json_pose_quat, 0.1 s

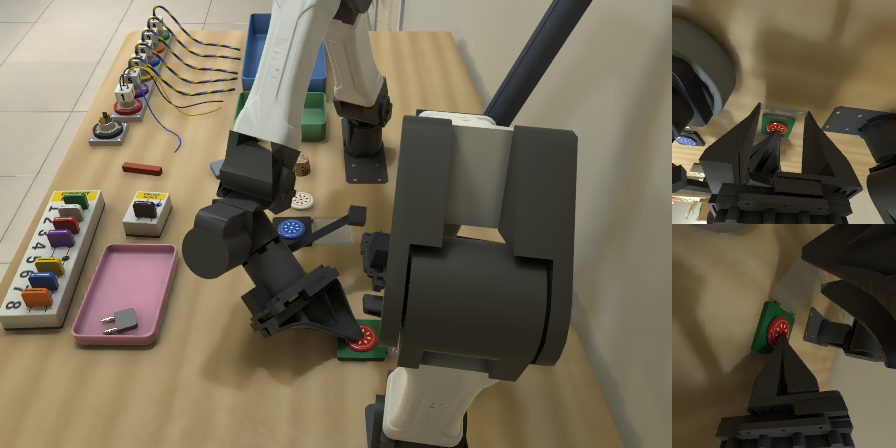R 101 112 20, -55 58 -60, -41 43 80, 0. L 17 117 44, 20 0 -98, 4 100 1, 58. Camera 153 561 600, -4 -74 -67, -100 4 2
{"right": {"position": [0.101, 0.112, 0.020], "rotation": [0.165, 0.334, -0.829, -0.418], "gripper": 0.000}, "left": {"position": [0.017, 0.117, 0.044], "rotation": [0.099, 0.021, 0.995, 0.001], "gripper": 0.058}}

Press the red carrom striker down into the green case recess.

{"right": {"rotation": [0.165, 0.334, -0.829, -0.417]}, "left": {"position": [0.028, 0.116, 0.058], "rotation": [0.130, 0.026, 0.991, 0.000], "gripper": 0.057}}
